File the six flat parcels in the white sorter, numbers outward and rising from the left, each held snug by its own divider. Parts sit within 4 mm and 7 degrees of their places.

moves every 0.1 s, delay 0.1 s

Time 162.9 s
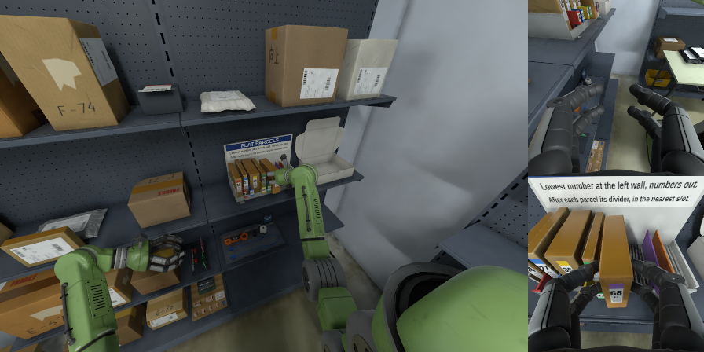C535 R516621423465553577591500542040t518472646i518528647m482528646r482472646e542621305 L427646340579545543548500412036t518526647i518474646m482474646r482526646e425634255 E478535

Rt500498500i500501500m500502500r500498500
Rt500498500i500502500m500502500r500498500
Rt500496500i500504500m500504500r500496500
Rt500497500
Ri500503500
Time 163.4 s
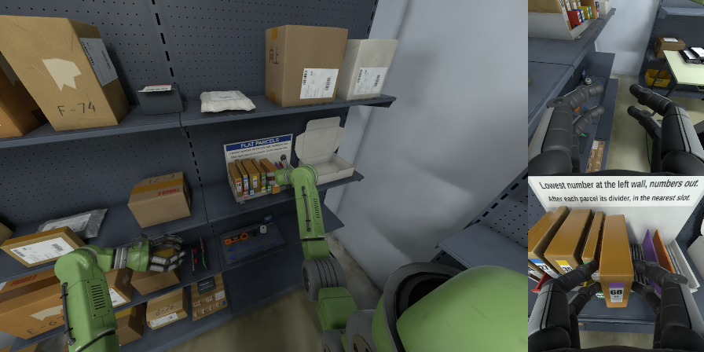C535 R516622423465553577591500542047t518468646i518531647m482531646r482469646e543621305 L427646340579545543548500412036t518526647i518474646m482474646r482526646e425634255 E478535

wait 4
Rm500501500
R500499499
hold
hold
R501500495504500502500
R503501491508500504500
R506503486512500505500
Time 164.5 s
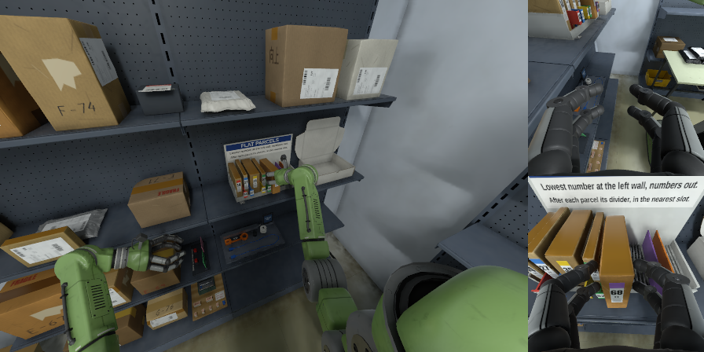C535 R516622422463548580591500542049t518468646i518533647m482533646r482468646e543625302 L427646340579545543548500412036t518526647i518474646m482474646r482526646e425634255 E478535

R508503484515500507500
R509505482516500508500
R508505483516499507500
R507504486515500506500
R507502490512500505500
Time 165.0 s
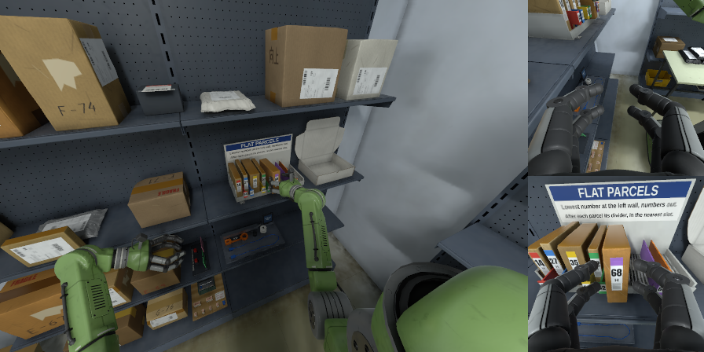C535 R520623414459520589591500542049t518468646i518533647m482533646r482468646e545637286 L426646340579545543548500412036t518526647i518474646m482474646r482526646e425634255 E478535

R510502496510501505500
R514501501509502504500
R517501504508503504500
R517501506508503504500
R511501509506503502500
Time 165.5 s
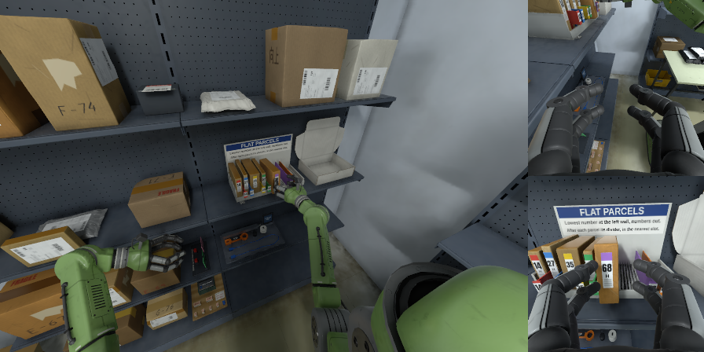C535 R526624415461504592592500539049t518468646i518533647m482533646r482468646e547641283 L426646340579545543548500412036t518526647i518474646m482474646r482526646e425634255 E478535

R502499512503502501500
R495499516
R491500518
R490499517
R489499515
